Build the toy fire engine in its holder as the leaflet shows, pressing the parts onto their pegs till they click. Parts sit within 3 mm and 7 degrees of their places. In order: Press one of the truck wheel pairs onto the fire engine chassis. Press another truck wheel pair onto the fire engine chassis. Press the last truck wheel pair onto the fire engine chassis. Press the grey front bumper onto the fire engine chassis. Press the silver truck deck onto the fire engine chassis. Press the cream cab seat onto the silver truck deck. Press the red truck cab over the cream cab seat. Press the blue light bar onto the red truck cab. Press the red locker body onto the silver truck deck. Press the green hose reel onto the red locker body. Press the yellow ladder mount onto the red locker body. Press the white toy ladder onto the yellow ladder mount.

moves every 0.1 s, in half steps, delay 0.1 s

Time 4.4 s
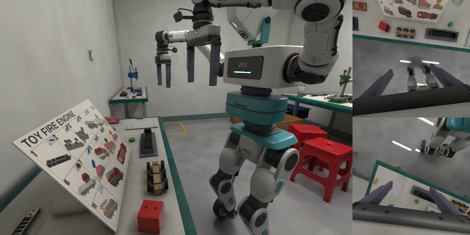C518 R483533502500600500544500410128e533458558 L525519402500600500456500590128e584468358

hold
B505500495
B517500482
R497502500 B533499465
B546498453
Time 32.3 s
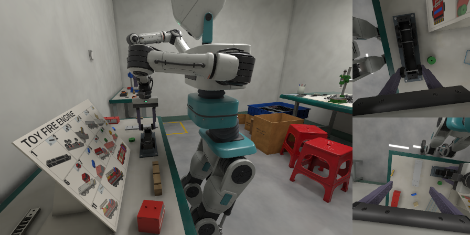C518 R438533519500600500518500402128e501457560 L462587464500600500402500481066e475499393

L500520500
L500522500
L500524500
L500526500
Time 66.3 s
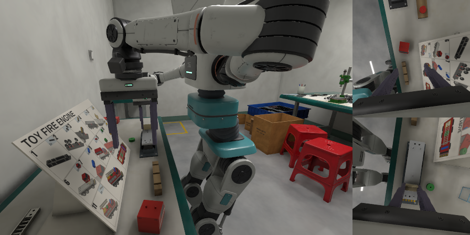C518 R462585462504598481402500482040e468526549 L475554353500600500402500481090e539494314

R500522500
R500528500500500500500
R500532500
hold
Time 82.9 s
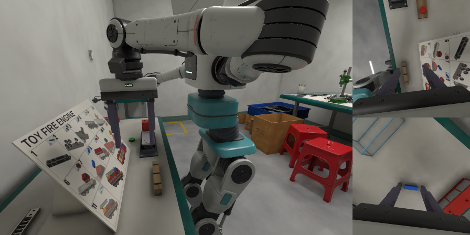C518 R399601500500600501440499580056e462527539 L475554353500600499402500481077e539494314

R500500500500500500490
R500500500500500500490
R500500500500500500490
R500492500
R500480500
R503458500
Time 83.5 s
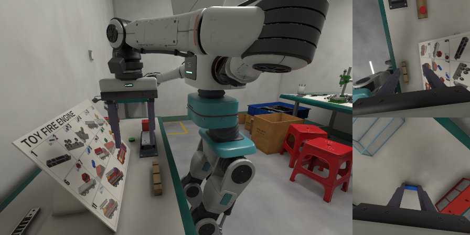C518 R399600500499600501440499580044e462526540 L475554353500600499402500481077e539494314

R509438495500496500500
R523426487499486499500
R542424477500476497500
R565430464501466499500
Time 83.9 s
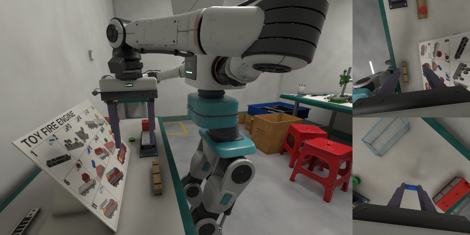C518 R401588498499600500436499577044e463522542 L475554353500600499402500481077e539494314

R582440453500456500500
R592454446499452499500
R596462445499450496500
R601470444502450496500
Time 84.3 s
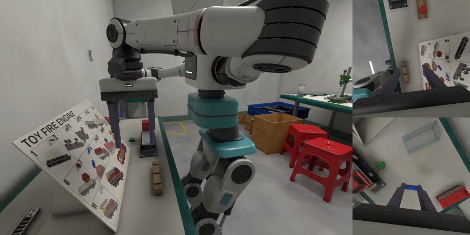C518 R418575489498600500416498554044e465518547 L475554353500600499402500481077e539494314

R604474441500450497500
R602474439500450497500e488480484
R601474441500450497500e482468475
R595480444499452496500e481478468
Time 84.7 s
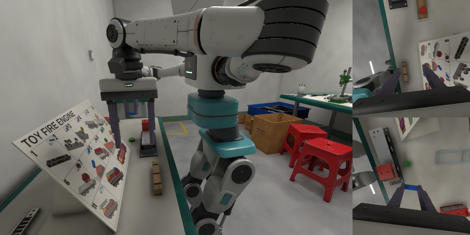C518 R441568476499600501402499518044e463516546 L475554353500600499402500481077e539494314

R586486449499458496500e482474473
R563500462499468499500e487482474
R540516476499480499500e492502480
R522524488500490497500e496512490
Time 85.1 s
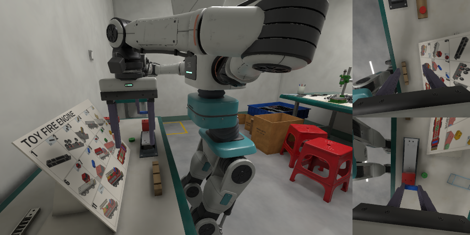C518 R460566465499600500401500485044e459511539 L475554353500600499402500481077e539494314

R507520496e499506496
R501512499e500502500
Re501504501
hold
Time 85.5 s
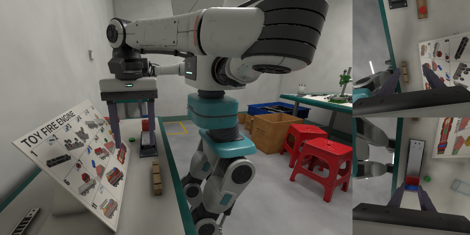C518 R462569464501600501402501482044e459512538 L475554353500600499402500481077e539494314

hold
hold
hold
hold
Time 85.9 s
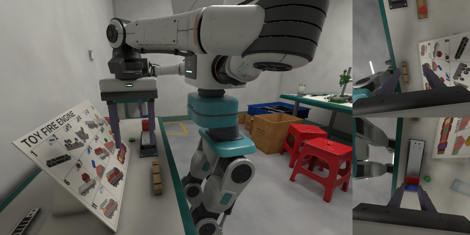C518 R462569464501600500402501482044e459512538 L475554353500600499402500481077e539493314

R497504500499500501500 Le499510501
R496510498
R499512499
R499514499
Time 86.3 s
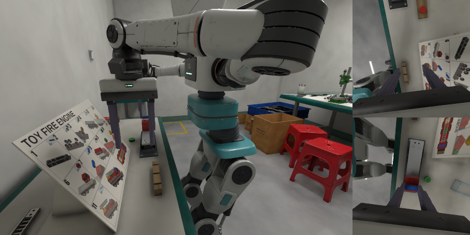C518 R461571464500600500402500482044e459514539 L475554353500600499402500481077e539495314

R500518500
R500518500
R500518500
R500522500
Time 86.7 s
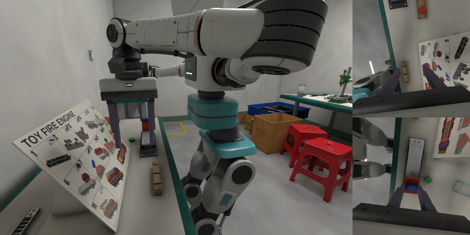C518 R461574464500600500402500482044e460516539 L475554353500600499402500481077e539495314

R500528500
R500532500
hold
R500530500
R500520500
R500512500
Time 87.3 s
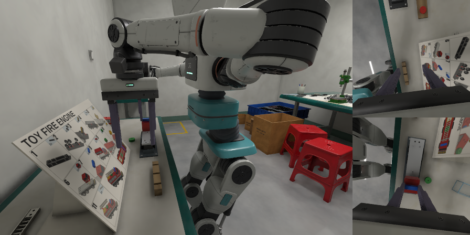C518 R461574464499600500402499482044e460516539 L476554353500600499402500481077e539495314

R500510500
hold
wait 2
R500504500500500500540
R499500501
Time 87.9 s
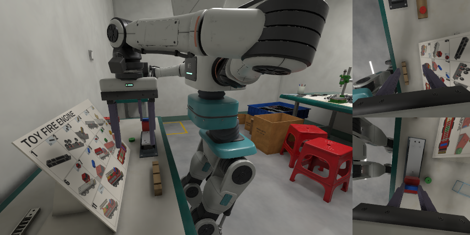C518 R461574464500600500402500482044e460516539 L475554353500600499402500481077e539495314

hold
hold
hold
R500498497
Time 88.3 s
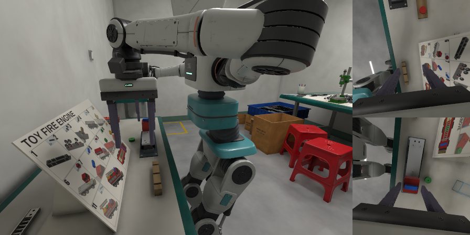C518 R461574464500600500402500482080e460516539 L475554353500600499402500481077e539495314

R500490497
R499482501
R491470508500504500500
R481464518499512499500
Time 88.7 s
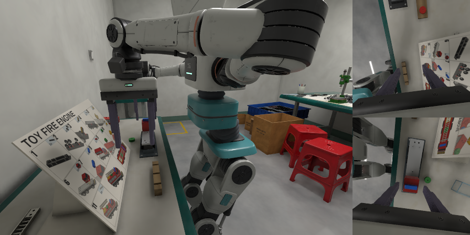C518 R461572464499600500402499482084e460515539 L475554353500600499402500481077e539495314

R461472534497524500500
R442486552494536500500
R427500566494546500500
R416510574494552500500
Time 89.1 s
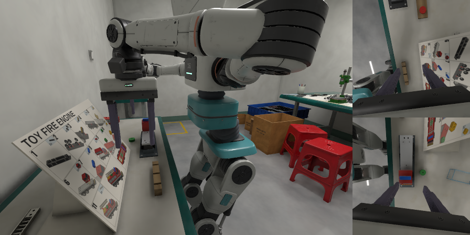C518 R450566473500600496400500504084e465513550 L475554353500600499402500481077e539495314

R411514578494554503500
R411516578494554503500
R411514578496554504500
R411514578496554504500
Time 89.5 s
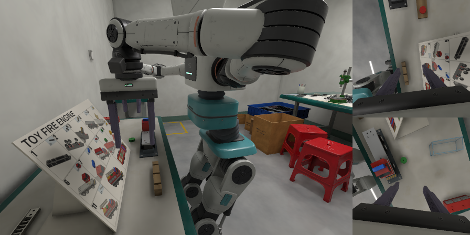C518 R431569491497600493411501545084e472514559 L475554353500600499402500481077e539495314

R410514576496554504500
R410514576497552506500
R411514578496552507500e505498506
R411514578496554507500e500496500
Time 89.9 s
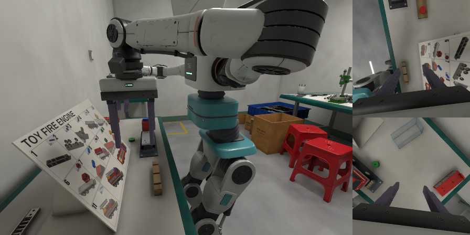C518 R411572508491599492436501577084e474514561 L475554353500600499402500481077e539495314

R410514579498554507500
R410516576500552508500
R416522568500548508500
R427530560500542506500
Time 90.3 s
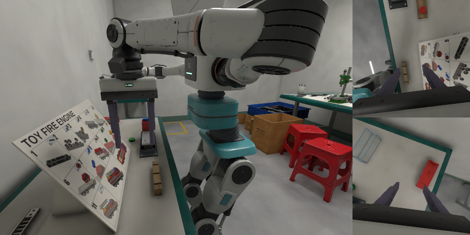C518 R391576526484599495472501596084e471515557 L475554353500600499402500481077e539495314

R445538541500530506500
R463542521501516504500
R480536505503506503500
R490524498501502501500
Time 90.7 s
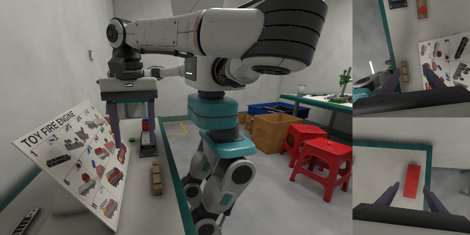C518 R381583534481598497491501600084e467517552 L475554353500600499402500481077e539495314

R496512498
hold
hold
hold
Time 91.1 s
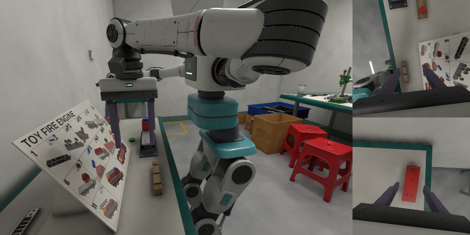C518 R380586534481598498492500600084e467518551 L475554353500600499402500481077e539495314

hold
R500506500
R497514500
R496526498
R496536498501500501500
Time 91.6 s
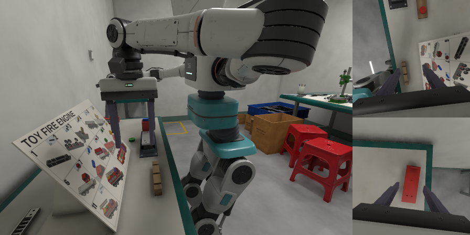C518 R380589534481598498492500600084e466519550 L475554353500600499402500481077e539495314

R493540498
R493538498
R496530498
R497520500
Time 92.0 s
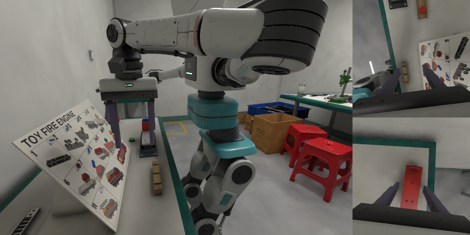C518 R378598533480598499492500600084e465523547 L475554353500600499402500481077e539495314

hold
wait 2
R500500500500500500460
R500500500500500500460
R500500500500500500460
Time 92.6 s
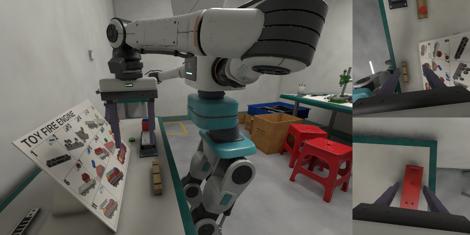C518 R378599533480598499492500600084e465523547 L475554353500600499402500481077e539495314

hold
R500500500500500500460
R500500500500500500490
R500494500500500500490 L500494500
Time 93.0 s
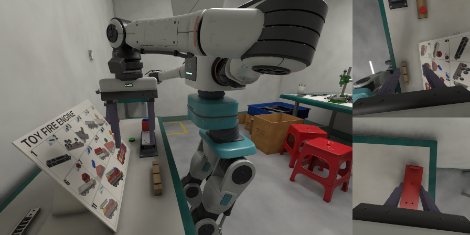C518 R378599533480598499492500600053e465523547 L475554353500600499402500481077e539495314

R500486500500500500490 L503482500
R503468500 L506460503
R506444500 L508438503
R506420500 L511420503
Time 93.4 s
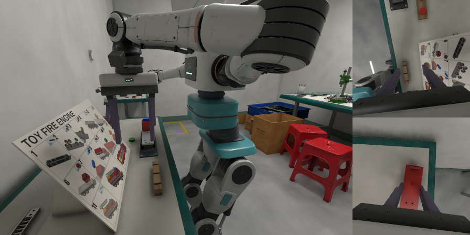C518 R378595533480598499492500600053e466522548 L476550353500600499402500481077e539494314

R506402500 L513408502
R501396501 L513408502
R496398498 L514414503e495466510
R494416500 L511432503
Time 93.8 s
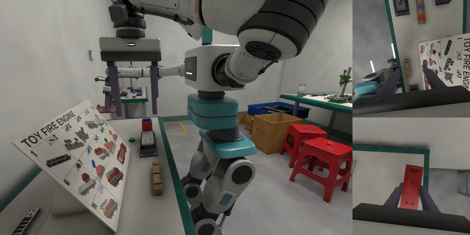C518 R379575534480598499492500600053e466514551 L478530353500600499402500481077e538489316

R496442498 L506456500
R497470500 L503476500501500499500
R497490500
hold
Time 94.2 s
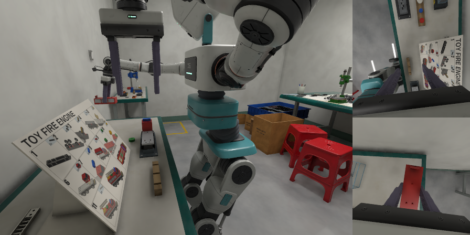C518 R378561533480598499492500600053e464508549 L480519354500600500402500481077e537484317

R500500500
hold
B500500499
B500500494
B500500488
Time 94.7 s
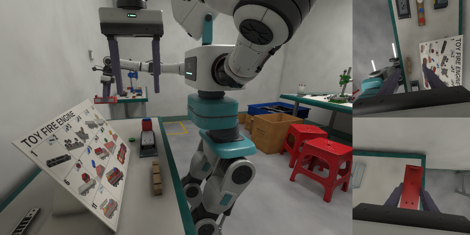C518 R379561534480598499492500600053e465508549 L479519354500600500402500482077e536484317

B500500481
B500500475
R501500501 L499500501 B500500469
B500500464
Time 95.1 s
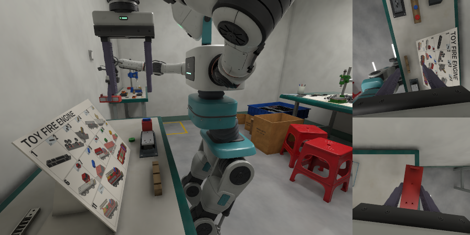C518 R384561545480598500498500600053e470508554 L474519359500600500401500488077e530484318

R500500503 B500500458
B500500453
R501500501 B500500447
B500500443
